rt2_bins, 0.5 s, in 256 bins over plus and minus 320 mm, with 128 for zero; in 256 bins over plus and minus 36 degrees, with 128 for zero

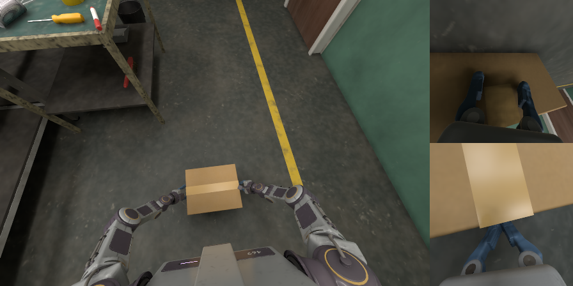R 279 -176 87, 30 50 -81, 94 0 35, 0. L 279 174 87, 30 -50 -81, 94 0 35, 58. Base. Camera 215 -7 1045, 36 -4 -93, -12 -99 0

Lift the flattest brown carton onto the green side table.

0 128 133 128 128 128 128 255 128 123 128 128 128 128 49 128 128 128
